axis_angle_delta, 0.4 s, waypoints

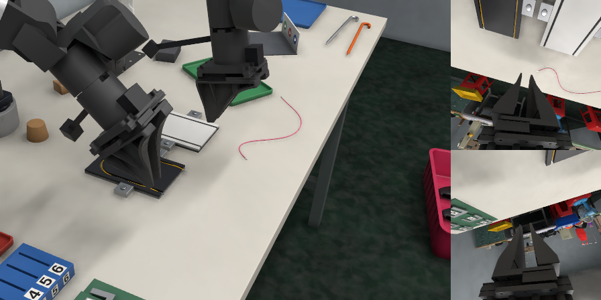R 391 -98 98, 71 6 -70, 2 99 11, 16. L 397 97 96, 24 -13 -96, -1 99 -14, 16. Camera 691 -603 572, -29 76 -58, 91 40 7

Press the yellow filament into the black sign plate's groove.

right position: -0.2 -0.1 -0.1; rotation: -0.58 0.81 0.10 0.6; gripper: 1.6
left position: -0.2 0.1 0.0; rotation: 0.27 0.81 -0.52 0.6
